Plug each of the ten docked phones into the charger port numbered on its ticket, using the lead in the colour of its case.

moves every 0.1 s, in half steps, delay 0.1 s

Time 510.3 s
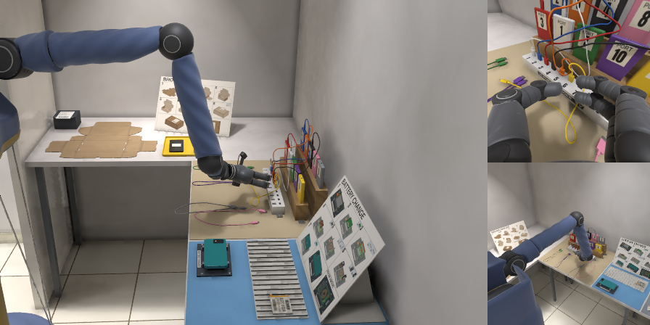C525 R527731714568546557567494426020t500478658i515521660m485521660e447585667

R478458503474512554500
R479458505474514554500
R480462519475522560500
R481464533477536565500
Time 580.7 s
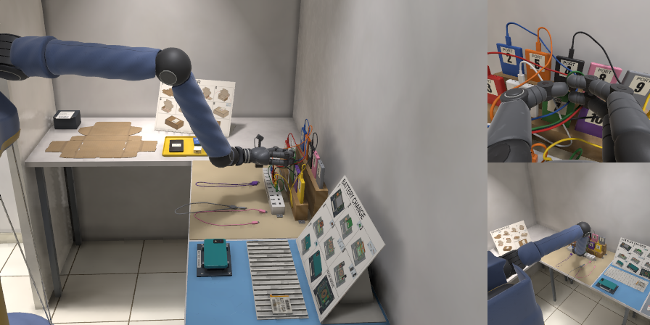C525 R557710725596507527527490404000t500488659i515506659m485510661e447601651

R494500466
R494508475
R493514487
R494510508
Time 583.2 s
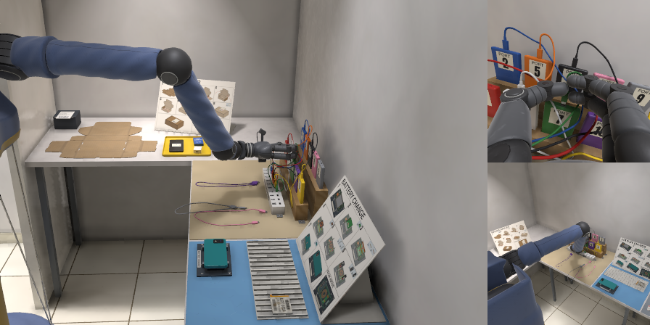C525 R561706730598505520520483404000t500488659i515506659m485510661e447602653

R497504497
R497504497
R498506499t500505497i500499499m500495497
R496508499i500498498m500494497
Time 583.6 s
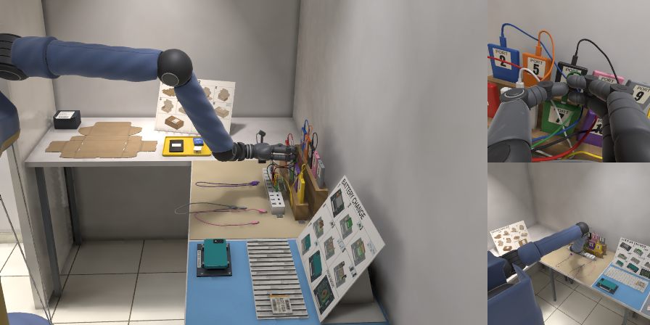C525 R561707730598504518519483403000t500488659i515506659m485510661e448603655

R496512499t500506496i500497498m500493497
R496514499t500507496
R496516499t500508495m500492496
R496512501i500497499
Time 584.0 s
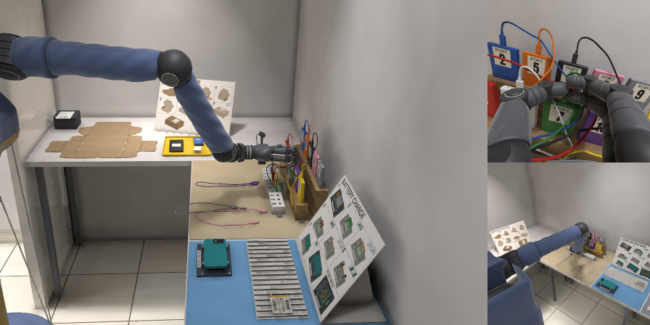C525 R561709730598504518519483403000t500488659i515505659m485510661e448604656

R498496499500500500500
R498496499t500508495
Ri500497498m500491496
hold
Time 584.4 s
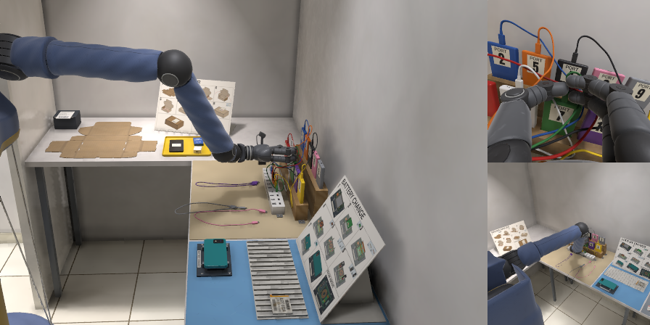C525 R561709730598504518518484403000t500488659i515505659m485510661e448604656

hold
hold
hold
R496498499498498500500t500506495i500500499m500494496
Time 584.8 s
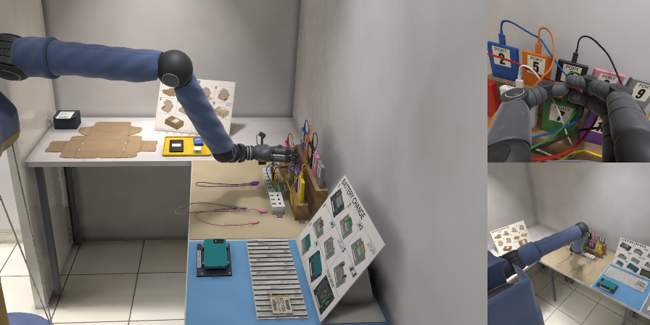C525 R561709730598504518518484403000t500488660i515505659m485510661e448604656

Rt500498498i500507501m500502498
Rt500492499i500514501m500509499
Rt500490500i500514501m500510499
R496496499t500491501i500510501m500509501
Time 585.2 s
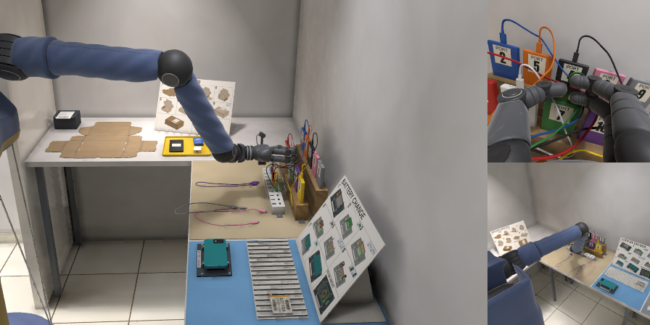C525 R561709730598504519519483403008t500484658i515514659m485515660e448604656

Rt500496500m500504500
hold
hold
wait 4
R486494495
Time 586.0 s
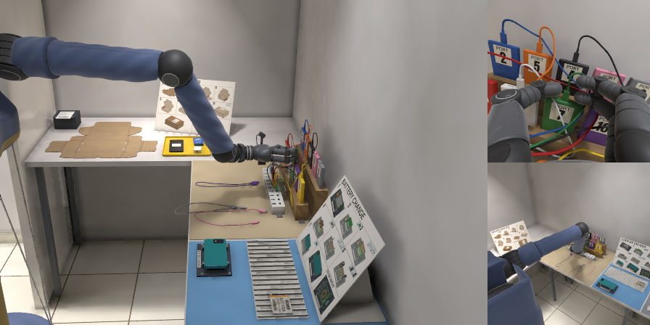C525 R561709730598504519519483403021t500478658i515521660m485520660e448604656

R474494494
R457492492
R444490489
R439490488500502510500
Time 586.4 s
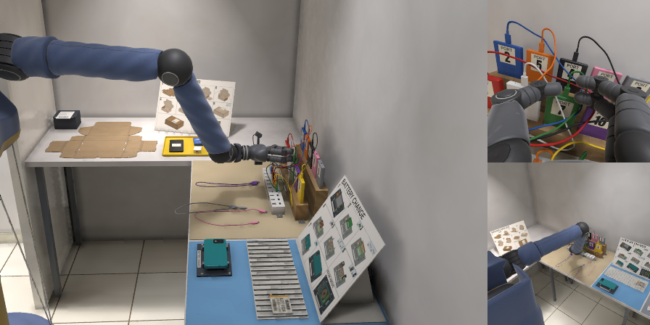C525 R556709729598505519519483403021t500478658i515521660m485520660e447602654

R440490490498502527500
R439486488499500537500e472450404
R439484488500500541500e466464395
R446488488502502543500e466484403
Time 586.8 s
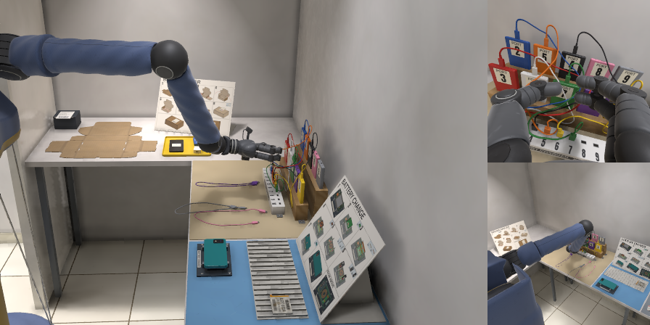C525 R543707727596520518521485403021t500478658i515521660m485521660e444593641

R457492492506506542500e470502421
R462492495508508541500e477514440
R462494495508508541500e485502464
R463492492508510541500e492490485
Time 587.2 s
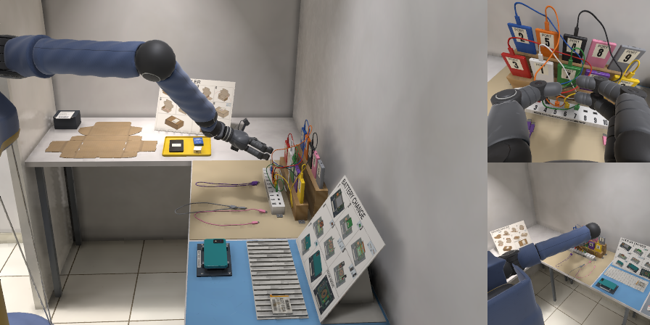C525 R533707726587546516521495402021t500478658i515521660m485521660e438591622

R463496484516518548500e497484497
R467504467524532556500e497494495
R473510455527542561500e499510494
R483514447532556564500e501524498
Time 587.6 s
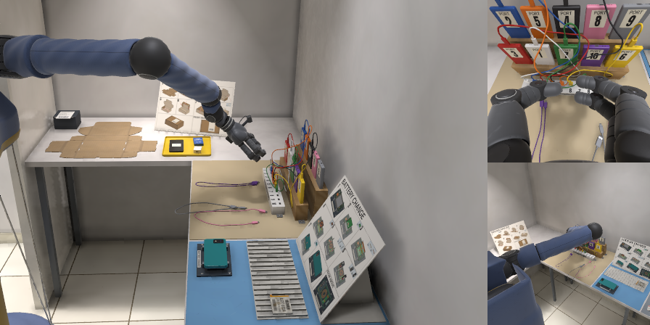C525 R525708721569571513507512401021t500478658i515521660m485521660e436588618

R494520440534572564500e509534510
R499522438532586556500e513538519
R501520444528594549500e517538529
R498518449524598539500e518532533
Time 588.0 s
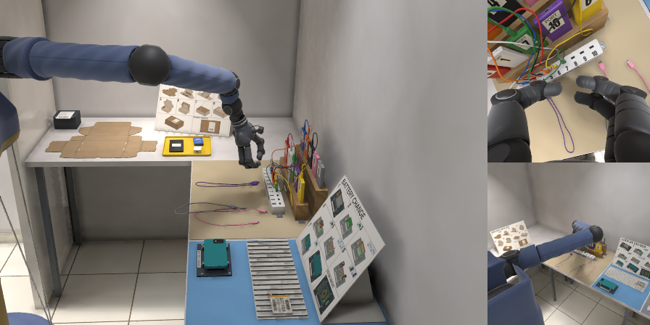C525 R523713709537593507450526417021t500478658i515521660m485521660e436593616

R496518451519600535500e515528529
R497518453515602529500e516534531
R499520455512604524500e515530527
R499526461507606519500e516530531
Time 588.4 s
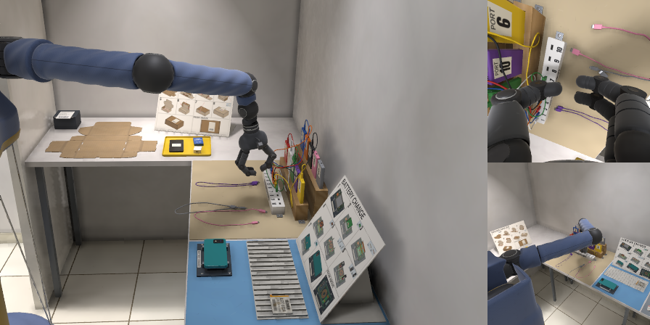C525 R522718698515599504403516479021t500478658i515521660m485521660e437600619

R498532467506604515500e514530532
R498536474503602512500e516536531
R497536480502602510500e516530533
R497544488502600508500e515532536
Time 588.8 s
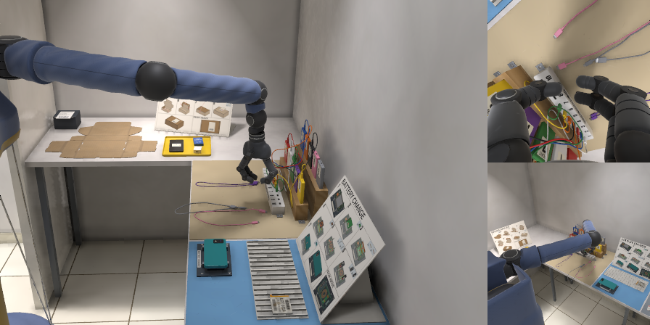C525 R523725691505600501417504555021t500478658i515521660m485521660e438606622

R498544492501600506500e512528534
R497550497499600504500e511528538
R496556499499596502500e511532536
R498560500500566500500e513522538
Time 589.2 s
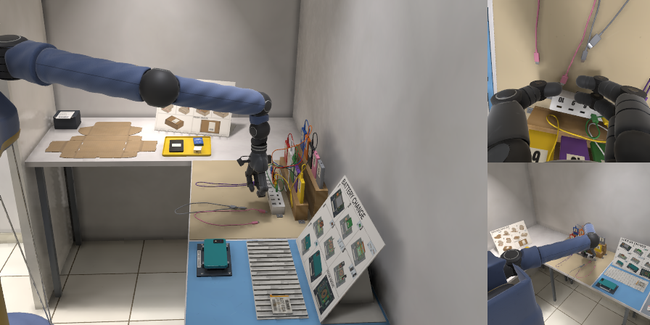C525 R522736689500600499478501598021t500478658i515521660m485521660e440613627

R498564499500528500500e511518538
R496542499
R496514499
hold
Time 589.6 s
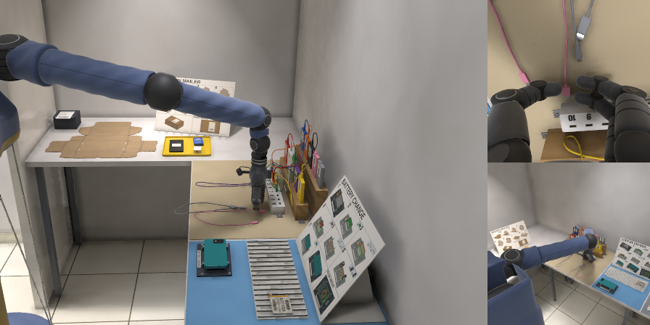C525 R523748689499600499509501600021t500478658i515521660m485521660e441616631

hold
hold
hold
hold
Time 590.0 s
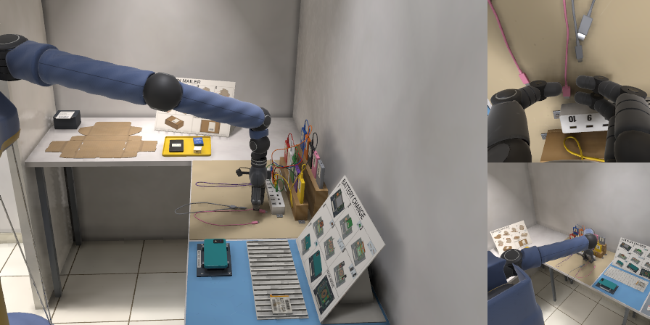C525 R522749689500600499508501600021t500478658i515521660m485521660e441616631

R496500501
hold
hold
Rt500502500i500498500m500499500
R497504497504494499500i500499500
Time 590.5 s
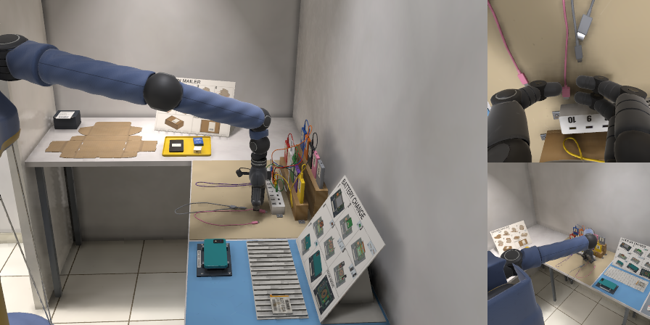C525 R523750689500600499508501600021t500478658i515521660m485521660e441617631

R499512494508486498500t500501500
R498518492506486499500t500501500i500499500
R497518495t500504498i500497498m500497499
R498514499t500506497i500494498m500495498
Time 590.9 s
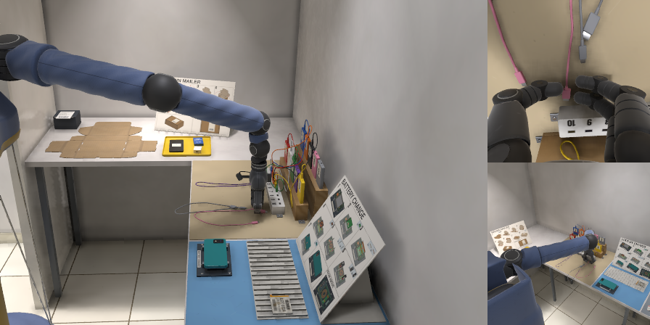C525 R523753689500600503501497600018t500479658i515520660m485520660e441617630

R498510499t500499500i500500501m500501500
R496506501t500500501i500499500m500499500
R496502501t500498502i500501501m500501501
Rm500501501
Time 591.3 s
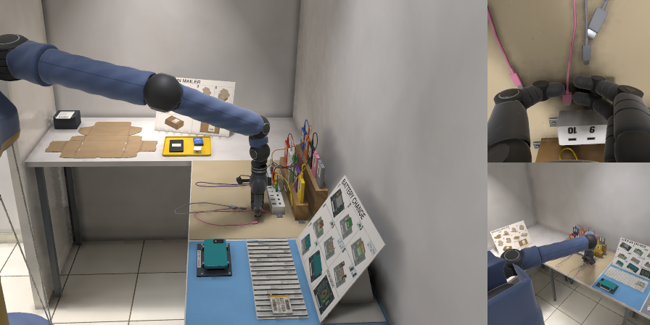C525 R523756688500600503500497600013t500482657i515517660m485518659e441617631

Ri500501501m500500501
hold
Rt500498502
R498496499t500497502i500502500m500501500
R498494499495498505500t500496502i500503500
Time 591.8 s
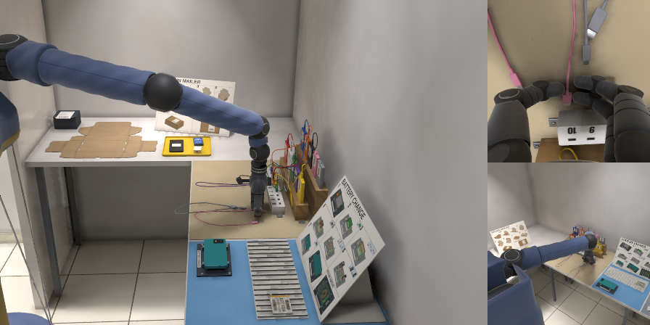C525 R523756688500600503500497600013t500482658i515517660m485518660e441617632

R496494499489496515500i500502500
R497492503486496518500t500497501e539472626
R499488502482496519500t500499500e535466646
R498486500482494521500t500501500
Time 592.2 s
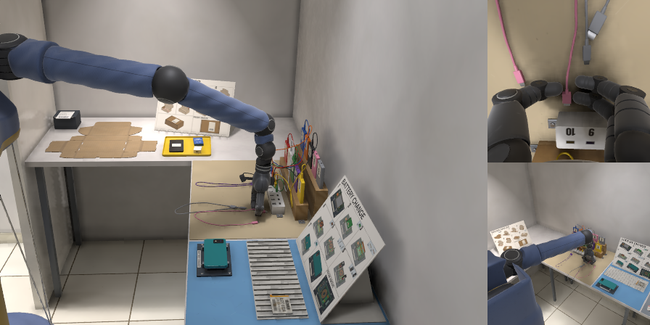C525 R523755688491599495498505600018t500478659i515519660m485518660e445614644

R493486498481494523500t500501499
R495488503486496518500
R497494505
R495496497
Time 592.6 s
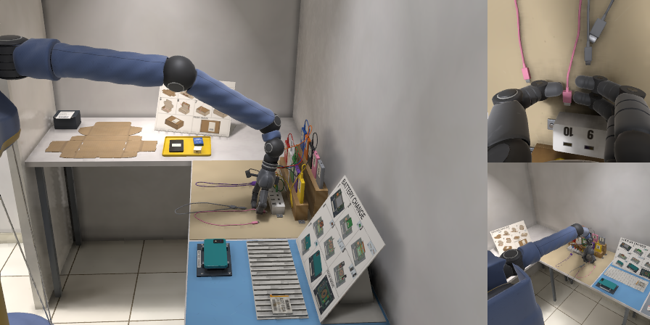C525 R524754688479596484493515599018t500479658i515519660m485519660e449612668

hold
Rm500501501
R496496499
hold
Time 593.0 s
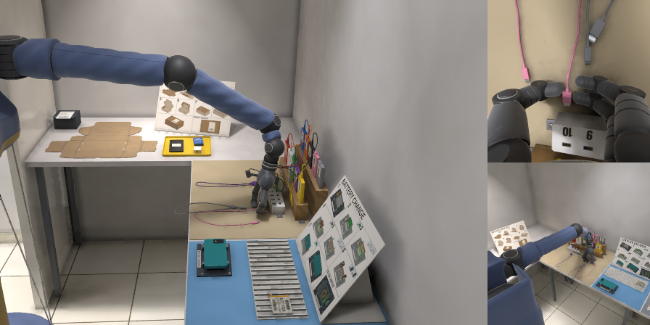C525 R523754688479596484493515599017t500479658i515519660m485518660e449612670

Rt500505500i500495500m500496501
hold
Ri500495500m500496501
Rt500499500i500495500m500501500
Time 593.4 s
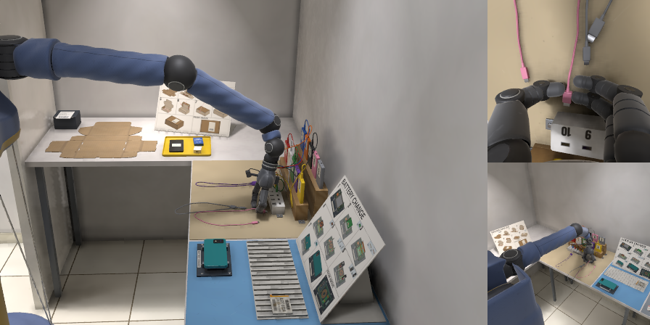C525 R523754688479596484493515599010t500483659i515515660m485515660e449612671

Rt500498500i500495500
Ri500495500
Ri500495500
Rt500502499i500500499m500499500
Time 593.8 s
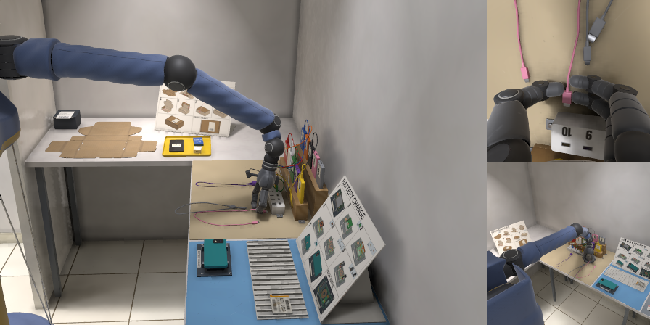C525 R523754688479596484493515599010t500481659i515511660m485516659e449612671

Rt500505498i500499498m500497499
Rt500507497i500498498m500495499
hold
Rt500504499i500497499
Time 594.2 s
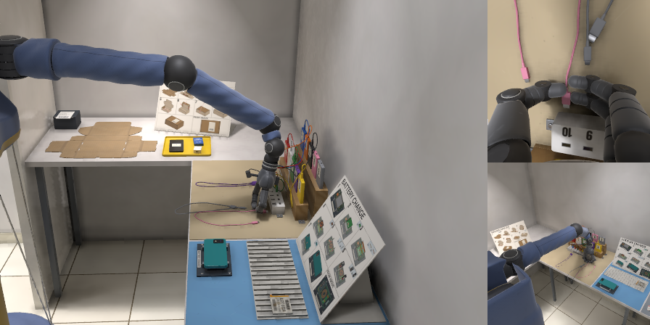C525 R523754688479596484493515599003t500485657i515508658m485514659e449612671

Rt500504499i500497499m500497499
Rm500496499
Rt500504498i500498500
Ri500498500m500496499
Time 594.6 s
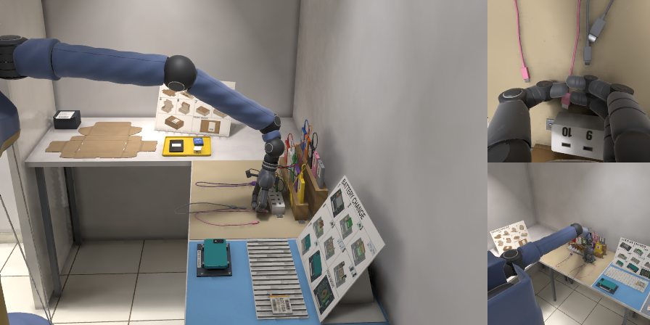C525 R523754688479596484493515599000t500487657i515505657m485512658e449612671

Rt500504498m500496499
R495492495
Rm500496500
Rt500503499i500500501m500497500
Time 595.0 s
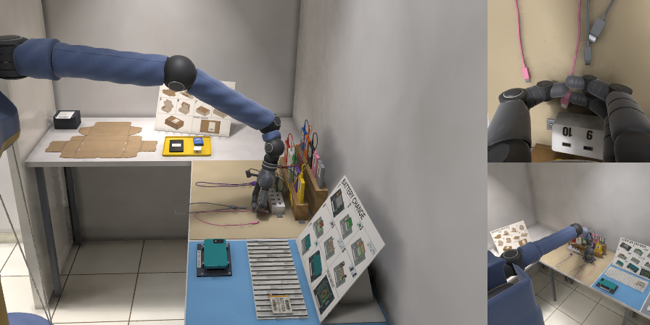C525 R523754688479596484493515599000t500488658i515503658m485511658e449612671

R493494498t500502499i500501501m500498500
Ri500501501
R495492497
R496488499
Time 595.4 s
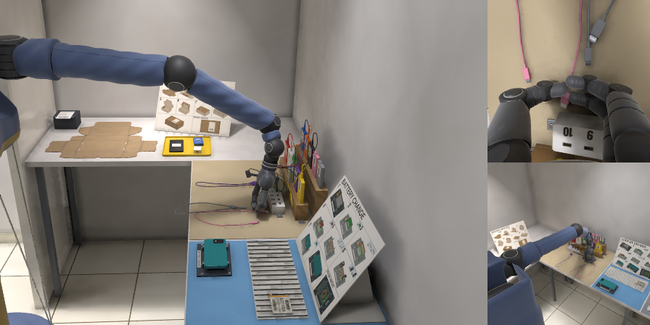C525 R523754688479596484493515599000t500487658i515504658m485511659e449612670

R496480499t500503498
R493474498
R496470499
R496468499
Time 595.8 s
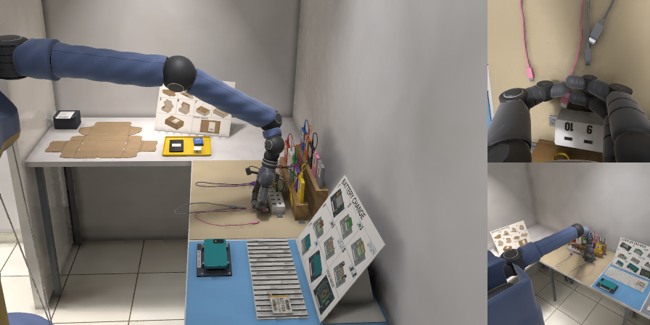C525 R523750688479596484493515599000t500487658i515504659m485511659e449611668

R494470499
R493480498i500499500m500497500
Rm500498500
hold
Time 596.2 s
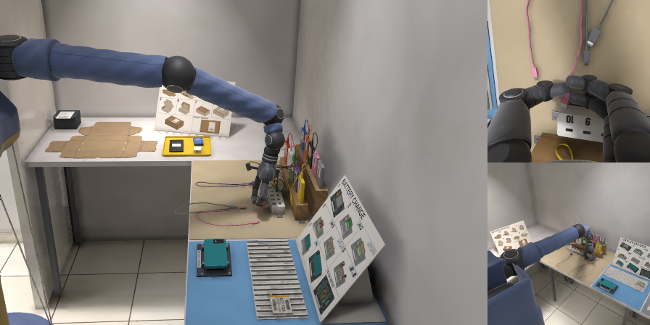C525 R523746688479596484493515599000t500487658i515504659m485511659e449611665

hold
R493484498
R493474498
R493464498
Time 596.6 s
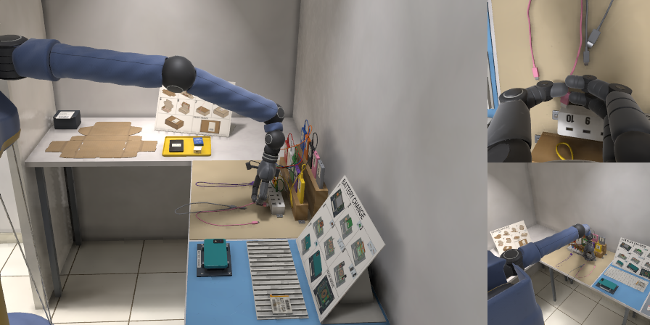C525 R523745688479596484493515599000t500487658i515504659m485511659e449611664

R491454498
R483438496t500504498m500497499e501488485
R475428498i500499500e498480476
R474444494t500505497i500498499m500496499e501478487
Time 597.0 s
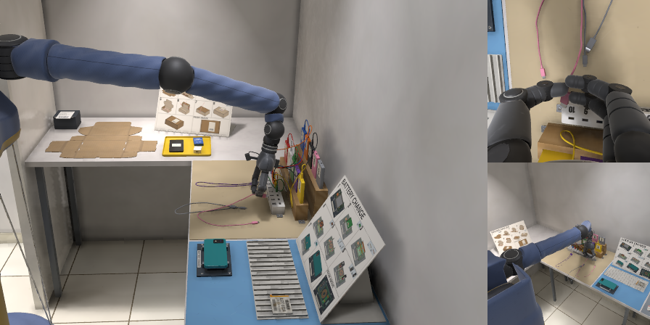C525 R522734688480597484493514599000t500488659i515504659m485511659e448610657

R478468495t500506497e504480507
R481480498499500502500t500507496i500497498m500495498e502484516
R484480500t500506496i500498499e501488514
R483478498t500503498i500500501m500497500e502486510
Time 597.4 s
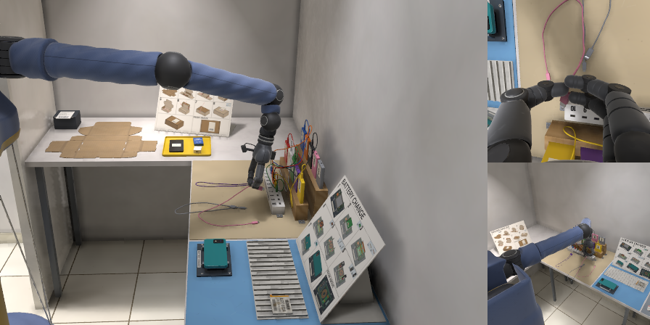C525 R518727687479596484493515599000t500488659i515502658m485511659e447605650

R483476496e500486508
R483478498e501490512
hold
R496494499
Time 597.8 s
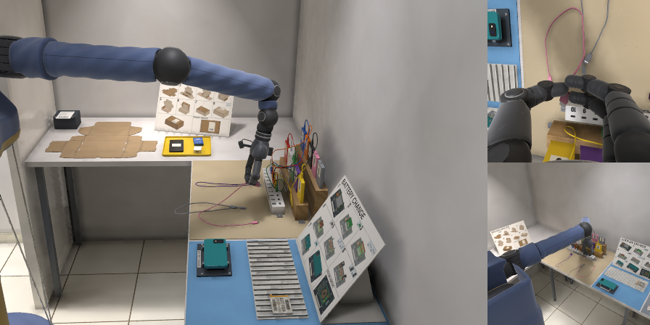C525 R516723687479596484493515599000t500488659i515503659m485510660e446600647

hold
hold
hold
R496516491505494495500
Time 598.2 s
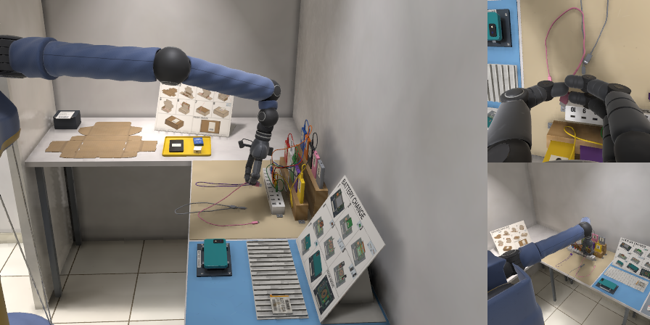C525 R516723687479596484493515599000t500488659i515503659m485510660e446600647

R496542483510486491500e496486483
R494568475517476484500
R493584471523468476500m500497499
R490588474523470478500
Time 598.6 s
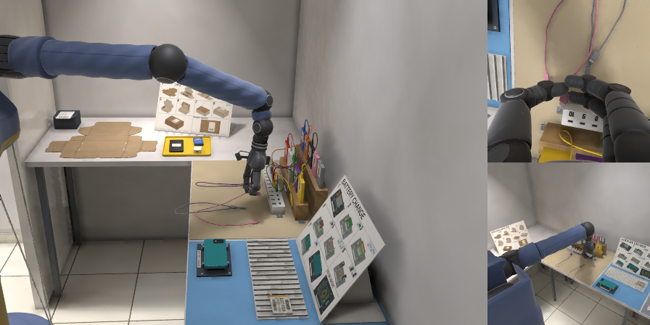C525 R516735683488599490481508598000t500488659i515503659m485510660e444597640

R491582480518476481500
R496566491511486487500
R497546497
R496522501
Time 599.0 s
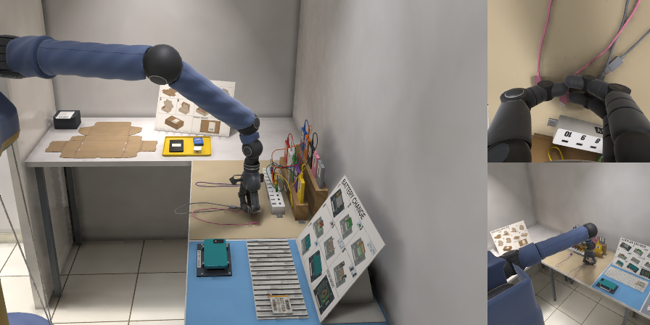C525 R515752680499600499467501594000t500488659i515503659m485510660e442595633

R496504501
hold
hold
hold
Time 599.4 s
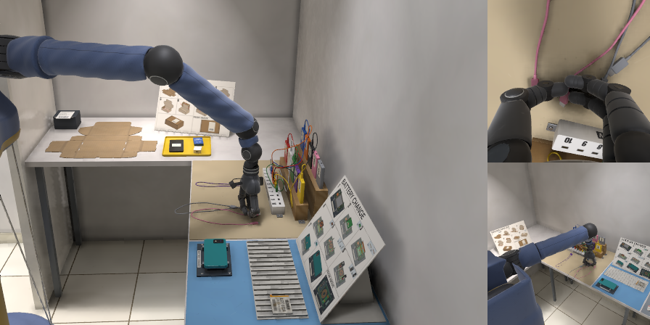C525 R515754680500600500467500594000t500488659i515503659m485510660e442596633

hold
R499500502
R499500502
hold
hold
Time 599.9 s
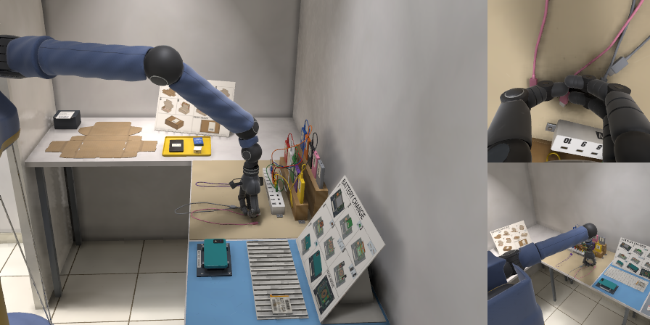C525 R515754681500600500467500594000t500488659i515503659m485510660e442596633

R498498499
R498504500
R498506500
R498506499t500504498
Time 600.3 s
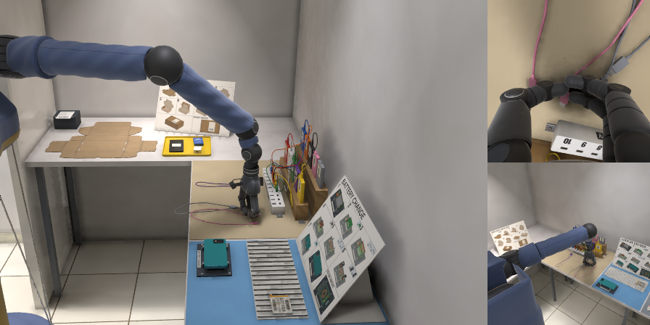C525 R515754681500600500467500594000t500488659i515503659m485511660e443596634

Ri500499499m500496499
R498502499t500505498
Rt500504498m500496499
hold
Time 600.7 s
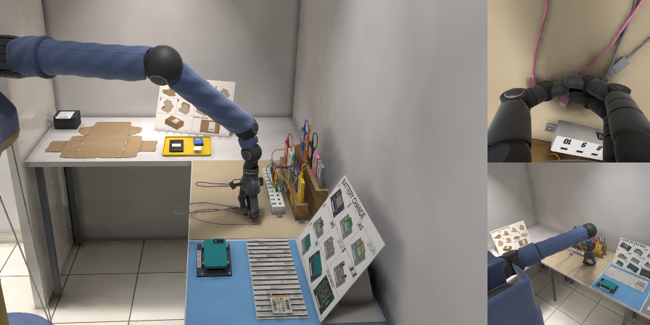C525 R515755681500600500467500594000t500488659i515502659m485511660e443597634

hold
R499500496t500503498i500501500m500497499
R500500492t500499499i500506501m500501500
Rt500493500i500513501m500506500
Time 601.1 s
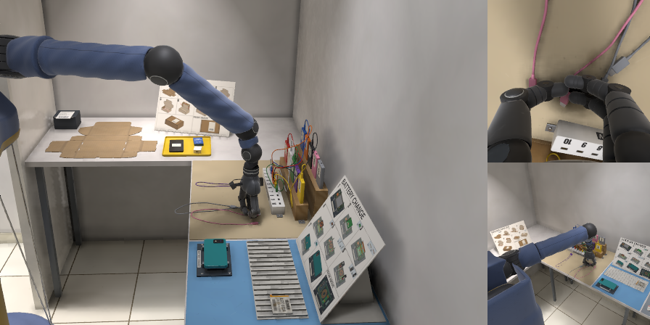C525 R516755681500600500467500594000t500488658i515503658m485511659e443597634

Rt500490502i500516502m500509501
Rt500490502i500515502m500508501
Rt500495500i500512501
Rt500499499i500509501m500501500
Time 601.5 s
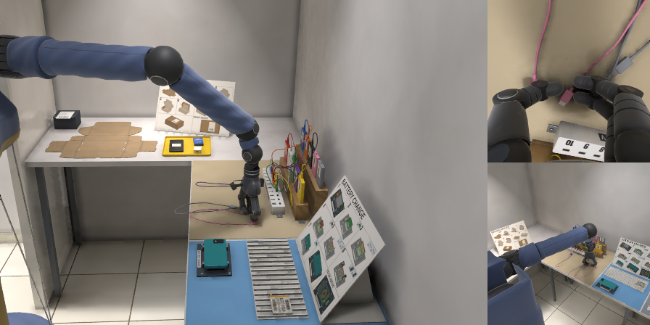C525 R516755680500600500467500594018t500478660i515518659m485520660e443597634

Ri500506501
R498496499
Ri500501501
Ri500500501
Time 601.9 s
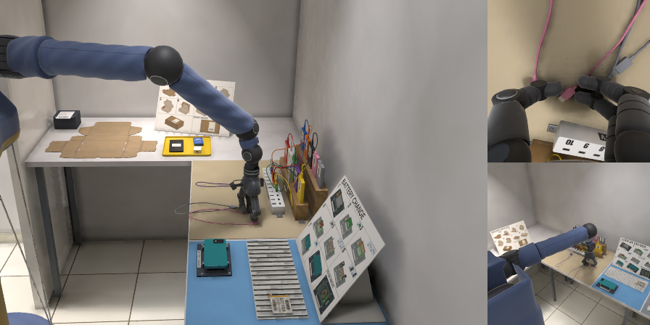C525 R516755680500600500467500594022t500478659i515524660m485521660e442596634

R496496499i500499501
Ri500498501
Ri500498501
Ri500498500
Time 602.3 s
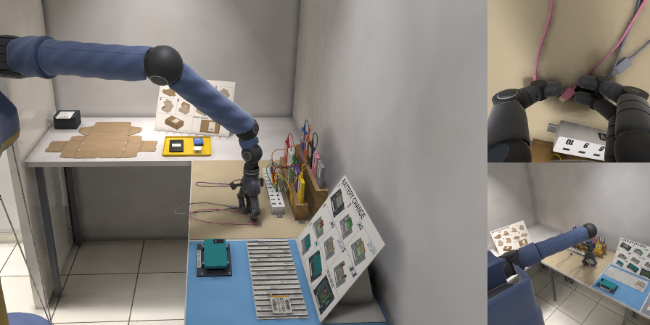C525 R516755680500600500467500594021t500478659i515523661m485521660e442596633

Ri500498500
Ri500498500
Ri500498500
Ri500498500
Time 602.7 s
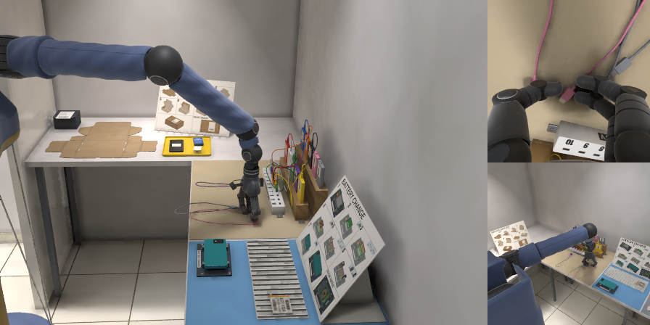C525 R516755680500600500467500594020t500478659i515521661m485521660e442596633

hold
hold
hold
Rt500502500i500499500m500498500
R498498500500510500500t500501499i500498499m500498499
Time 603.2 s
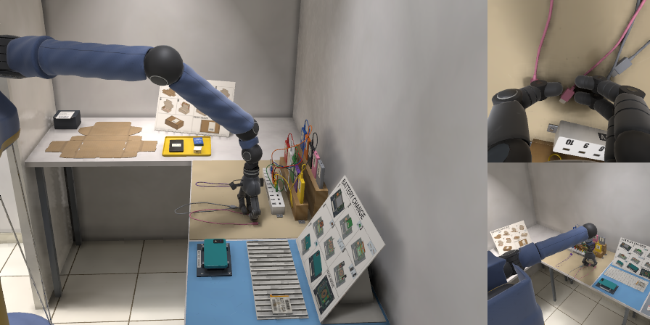C525 R516755680500600500467500594019t500478659i515519660m485520660e442596633

R497498503502524500500t500501500i500499500m500498500
R495498505502530500500m500499500
R495498505502532500500
R497500505502532500500i500501500
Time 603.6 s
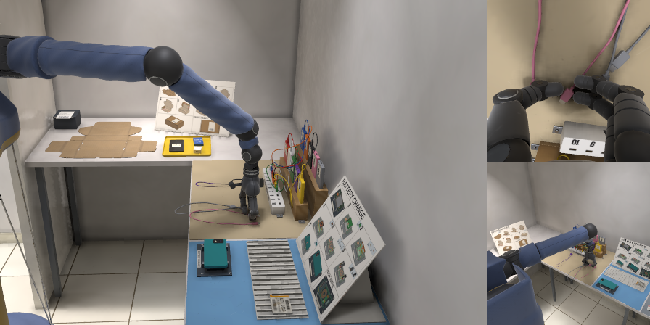C525 R515755680500600501481499598016t500480658i515518660m485519660e442597633

R497500505502532500500
R496500507500532500500i500502501
R495498505500530500500
R497498505502530500500i500503502
